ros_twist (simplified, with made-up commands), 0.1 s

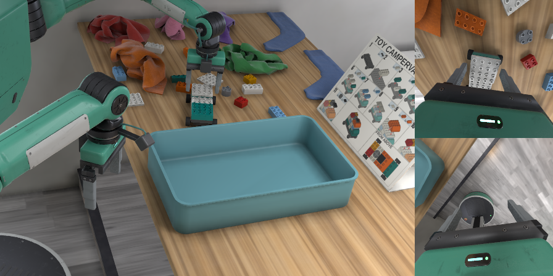R 505 -204 226, 0 0 -100, 0 -100 0, 110. L 518 514 67, 0 0 -100, 96 30 -1, 79. Base. Camera 891 -1080 1025, -17 80 -57, 96 27 10

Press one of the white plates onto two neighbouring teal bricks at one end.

right_twist: {linear: {x: 0.000, y: 0.000, z: 0.000}, angular: {x: 0.00, y: 0.00, z: 0.00}}
right_gripper: {position: 0.110}
left_twist: {linear: {x: 0.003, y: 0.008, z: 0.074}, angular: {x: 0.00, y: 0.00, z: 0.00}}
left_gripper: {position: 0.079}
cmd_vel: {linear: {x: 0.000, y: 0.000}, angular: {z: 0.00}}
